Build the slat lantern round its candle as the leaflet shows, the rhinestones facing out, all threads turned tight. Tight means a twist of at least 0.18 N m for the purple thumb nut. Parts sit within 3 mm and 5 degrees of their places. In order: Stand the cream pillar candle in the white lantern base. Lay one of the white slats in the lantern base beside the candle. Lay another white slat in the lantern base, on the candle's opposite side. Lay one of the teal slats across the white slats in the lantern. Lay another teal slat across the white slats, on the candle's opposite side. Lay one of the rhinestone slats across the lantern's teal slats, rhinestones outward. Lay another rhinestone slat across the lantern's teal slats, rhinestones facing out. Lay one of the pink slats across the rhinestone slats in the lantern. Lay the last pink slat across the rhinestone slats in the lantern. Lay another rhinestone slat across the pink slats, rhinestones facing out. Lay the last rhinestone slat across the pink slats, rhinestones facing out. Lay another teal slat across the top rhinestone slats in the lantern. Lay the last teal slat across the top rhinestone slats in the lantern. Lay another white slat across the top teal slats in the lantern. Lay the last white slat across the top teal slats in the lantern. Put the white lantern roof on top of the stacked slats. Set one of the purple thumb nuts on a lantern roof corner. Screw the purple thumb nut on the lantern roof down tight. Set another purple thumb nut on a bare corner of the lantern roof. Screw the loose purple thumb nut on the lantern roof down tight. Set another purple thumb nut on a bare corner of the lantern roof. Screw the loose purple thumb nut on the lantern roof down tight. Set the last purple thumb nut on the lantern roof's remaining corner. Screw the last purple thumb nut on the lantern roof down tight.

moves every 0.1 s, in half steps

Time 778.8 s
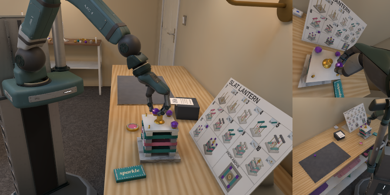C523 R511589431496600504589505455018t515531625i521563625m504564625e419488471

R461524452498510501500
R479534473
R492524489501502502500
R497508495500502500500
hold
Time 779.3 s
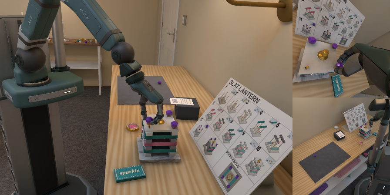C523 R507594426496600504587505451018t515531625i521563625m504564625e419489469

hold
R501500502498498501500
R501502504497496502500
R500504503498496501500
R500506500
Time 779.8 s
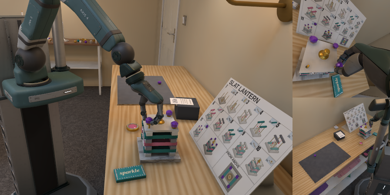C523 R507595427495600502588505453018t515531625i521563625m504564625e419489469

R500508500
R500508500
R500510500
R500512500
R500510500
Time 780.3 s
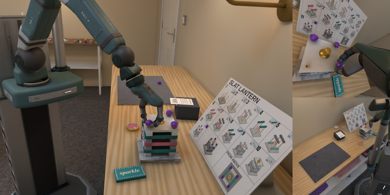C523 R507598426495600502588505453018t515531624i521563625m504564625e420489468

hold
Rt501515495m500494497
hold
Rt501512497i500491498m500495498
Rt500504499i500497499m500498500
Rt500499500i500501500m500501500
Rt500497500i500503500m500503500
Rt500495500i500505500m500505500
Rt501490500i500509500m501509500
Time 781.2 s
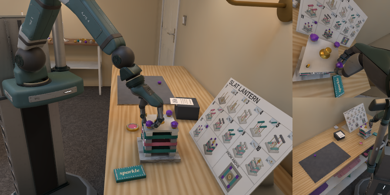C523 R507598426495600502588505453024t514528625i521566626m503568625e420490468

Rt501493500i500506500m501505500
hold
hold
hold
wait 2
R501478502497492507500t500505500i500495500m500495500
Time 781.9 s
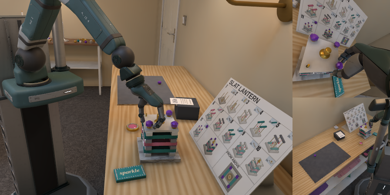C523 R507597427495600502589506454036t515521625i521572626m504573625e420490468

R503460500496482515500
R507468503495468528500t500503500i500498500m500499500
R510488503495454538500t500507499i500496499m500499499
R511498502496448542500t500501500i500499500m500499500
R510500503499446540500m500498500
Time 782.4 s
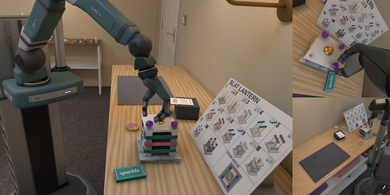C523 R508592427466594491594532488025t515528624i521567625m504568625e425493467

R508500504502444538500
R508502504505444538500
R508508504508444536500
R505514504510446532500
R502522503508464521500
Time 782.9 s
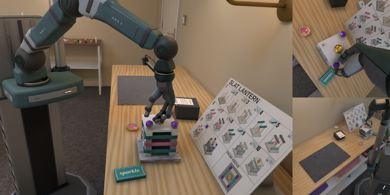C523 R509593427448581473573559535026t515526624i521567626m504568625e439505463

R501526502504486509500
R500518500
hold
hold
hold
R496504498t500505500i500494500m500495500
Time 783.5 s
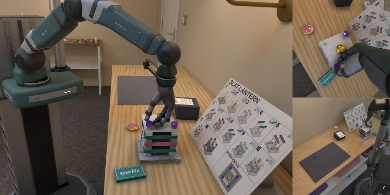C523 R509596427447580472571560537026t515526624i521567626m504567625e441509462

R492508496
Rt500505500i500494500m500495500
R496504498t500499500i500499499m500495500
R498504497500504500500t500499500i500499499m500495500
R498504497500510500500t500504499i500495499m500500499
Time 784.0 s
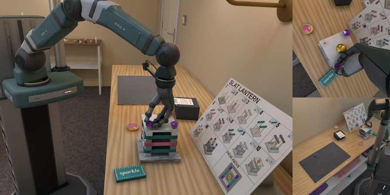C523 R508597427446580473572560536019t515528625i521563625m504561626e441508462

R499502496500526500500t500509498i500493499m500500499
R500502493500544500500t501510498
R501502487500574500500m500498500
R500502483500602500500t502508498
R496504481500614500500m500498499
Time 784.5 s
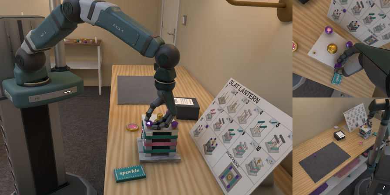C523 R509597425441580511579560486017t515530625i522562626m504562625e441510459

R492504481500616500500
R488502484500616500500
R488502486500614500500
R485502489500614500500
R483502493500612500500
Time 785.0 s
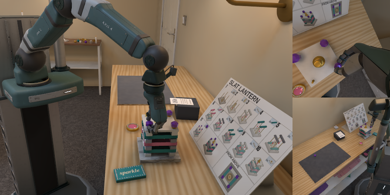C523 R508597424481580557526560424017t515529625i522562626m504562625e436506456

R482502496500610500500
R482502498500608500500
R484502502500608500500
R486502505501606502500
R486502508501602502500
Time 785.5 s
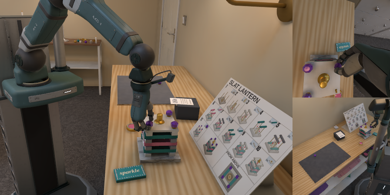C523 R506597424538580547450560437017t514529625i522561626m504562625e430499460

R488502511500602500500
R491502511500602500500
R494502512501600502500
R498502514501598502500t504509498m500499500
R499502513500592500500
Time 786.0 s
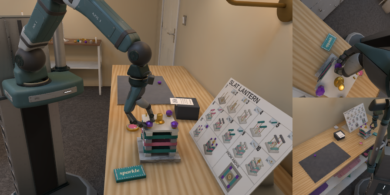C523 R505597425560580498420560502017t514529624i522561626m504562625e427495464

R501502509500558500500
hold
R502502499
hold
Rt502507499i499497499
R502498499t501502500i500499500m500499500
R499496498500498500500t500499500i500501500m500501500
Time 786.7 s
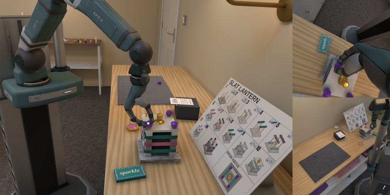C523 R504597425559580488422560516017t515529625i522561626m504562625e427495466

R499494498500492500500t500497500i500503500m500503500
R498494497500480500500
R499496491500448500500t500499500i500504500
R501498484500416500500t500501500
R504500482500400500500
